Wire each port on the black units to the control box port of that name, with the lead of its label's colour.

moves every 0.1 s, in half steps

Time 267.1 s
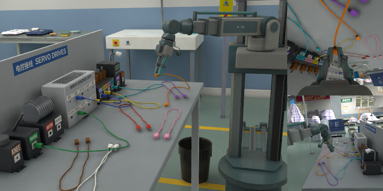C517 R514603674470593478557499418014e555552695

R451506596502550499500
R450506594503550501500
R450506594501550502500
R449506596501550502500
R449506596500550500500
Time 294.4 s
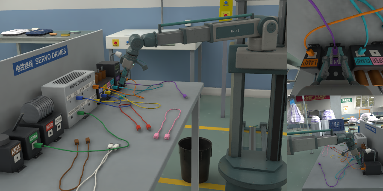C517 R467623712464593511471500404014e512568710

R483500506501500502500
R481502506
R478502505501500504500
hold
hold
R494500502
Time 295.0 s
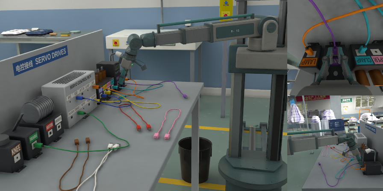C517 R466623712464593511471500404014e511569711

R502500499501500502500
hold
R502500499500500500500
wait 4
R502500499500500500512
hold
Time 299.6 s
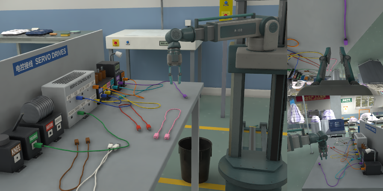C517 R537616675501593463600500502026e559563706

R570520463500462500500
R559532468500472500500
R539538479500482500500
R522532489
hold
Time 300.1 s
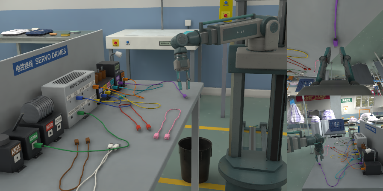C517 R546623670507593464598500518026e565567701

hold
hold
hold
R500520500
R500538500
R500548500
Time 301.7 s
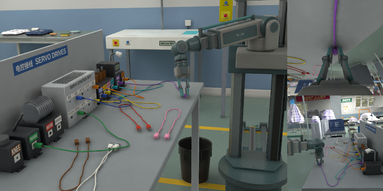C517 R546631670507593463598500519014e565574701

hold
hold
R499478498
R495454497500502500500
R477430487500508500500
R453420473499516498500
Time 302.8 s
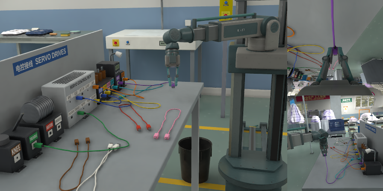C517 R530614661497593463600499492014e554561692

R425486457499552503500
R428488458501552502500
R428488458500552500500
R428488458500550500500
R427488456500550500500
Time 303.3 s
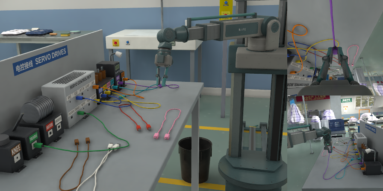C517 R516612654486593466592500461014e546559683

R427486456500550500500
R427486456500552500500
R427486456500552500500
R427486456501552502500
R427486456501550502500
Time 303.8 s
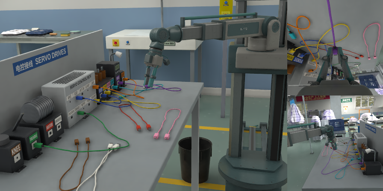C517 R500609644474593474570500429014e537557671

R425486457499550503500
R427488456498550501500
R427488456500552500500
R427488456500552500500
R425488457500552500500
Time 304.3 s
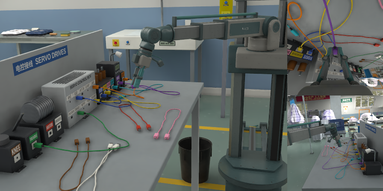C517 R485607636466593485541500409014e526555657

R425488457501550502500
R425488457501550502500
R425488457500550500500
R425488457500550500500
R422492454500550500500
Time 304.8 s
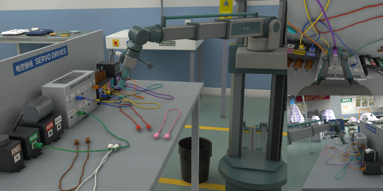C517 R470604627463593497507500400014e512552642

R418502455500550500500
R412528461500548500500
R410558475500544500500
R420580488501532502500
R437588499501520502500
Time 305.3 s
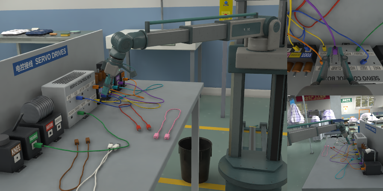C517 R453611620464593510475500403014e494558629

R455580504
R468566506
R482542504
hold
hold
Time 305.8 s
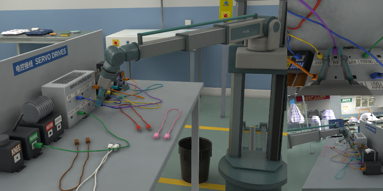C517 R447623621464593511472500404014e488569628

hold
hold
R496500501
R492498502
R489498504
R487498504
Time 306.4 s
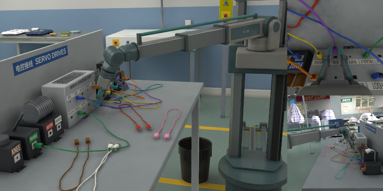C517 R446623621464593511472500404014e487569629

R485498507
R485498507
R485498505
R485498505
R484500503
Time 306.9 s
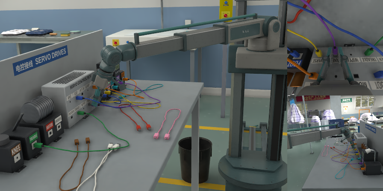C517 R443623623464593511472500404014e485569630

R485500505
R485500505
R485500505
R483500506
R481500506
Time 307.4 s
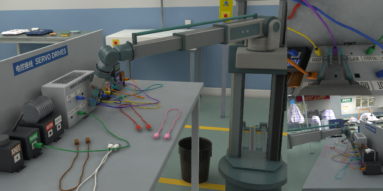C517 R441623623465593511472500404014e482569630

R478500505
R480500504501500504500
R485500505
hold
R487500504
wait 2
R494500502501500502500
R500500500
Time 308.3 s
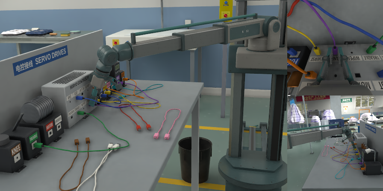C517 R440623623465593511471500404014e481569630

R502500499
hold
hold
R501500502500500500512
hold
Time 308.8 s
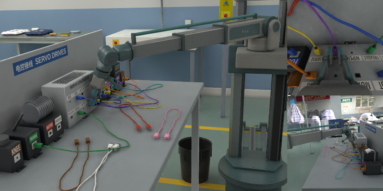C517 R440623623464593511472500404015e481569630

hold
hold
hold
hold
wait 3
R508476498
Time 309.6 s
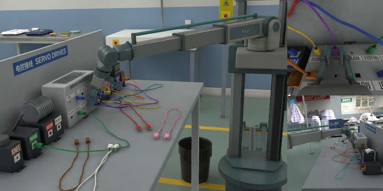C517 R440623623464593511472500404026e481569630

R516450497
R527416500500494500500
R534398508500486500500
R541398529500474500500
R546412552500464500500
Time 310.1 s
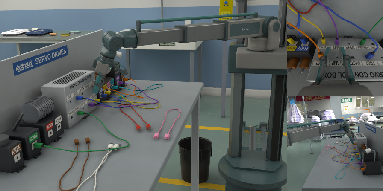C517 R446606625463593508480500402026e487556633

R550442576500456500500
R549470593500452500500
R545496601500452500500
R544512603500452500500
R543526602500452500500
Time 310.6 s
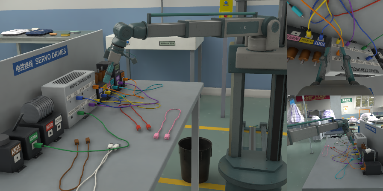C517 R454601642463593497509500400026e498550655

R543536600500452500500
R542542598500452500500
R542544598500452500500
R542546596500452500500
R541548594500454500500
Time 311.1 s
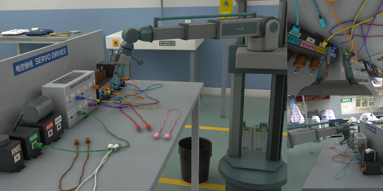C517 R463609661466593485541500409026e506557679

R537552587500460500500
R533558576500468500500
R524560553500480500500
R513556534
R506540513500496500500
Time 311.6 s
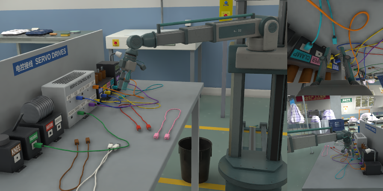C517 R469621675470593477559500420026e510566695

R502522506
hold
hold
hold
R500520500
R500538500500498500500
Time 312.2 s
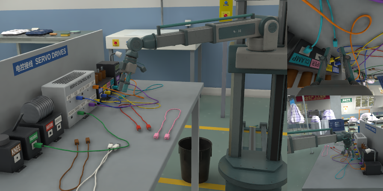C517 R469623676470593477560500420026e511569696

R500548500
R500544500
hold
R502514499
hold
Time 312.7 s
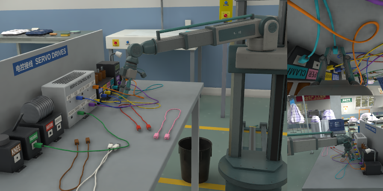C517 R469631676470593477560500420026e510576696

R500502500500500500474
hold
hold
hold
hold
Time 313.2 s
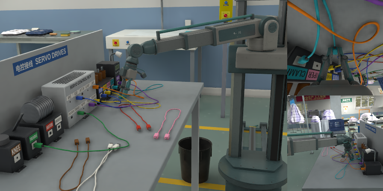C517 R469631676470593477560500420014e510576696

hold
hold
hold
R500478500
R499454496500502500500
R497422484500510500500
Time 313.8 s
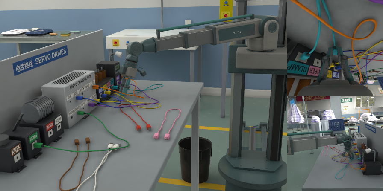C517 R469627676470593477560500420014e510573696

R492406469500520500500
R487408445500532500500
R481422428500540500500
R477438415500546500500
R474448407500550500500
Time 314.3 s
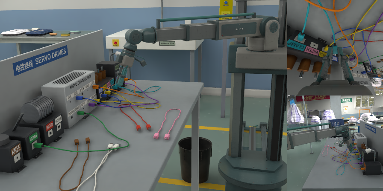C517 R466611664465593485539500408014e509559683

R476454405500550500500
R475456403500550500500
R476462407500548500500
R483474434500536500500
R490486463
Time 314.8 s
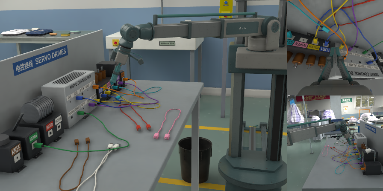C517 R461603646463593497509500400000e505552661

hold
hold
hold
R501502504499492498526
R501506510501482497500
R503508516501472496500
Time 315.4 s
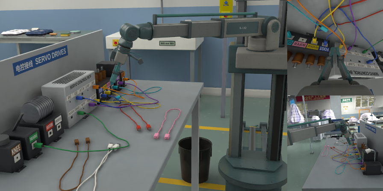C517 R461603646463593496510500401000e504551660

R502512520501464496500
R503512522500458494500
R504514524502454493500
R504514524502452493500
R504514526503452495500
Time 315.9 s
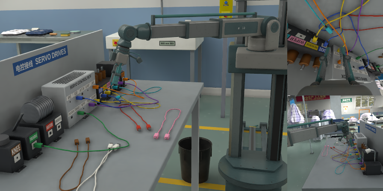C517 R462606650469594488538500407026e502553668

R504514526503452495500
R504514524504454494500
R504514524504454494500
R503516522504454494500
R505518522504458494500
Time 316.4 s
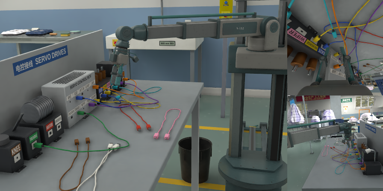C517 R463608655478596482566500424026e498555675

R502524518503464495500
R502534514503474497500
R501540508501482497500
R501532504
hold
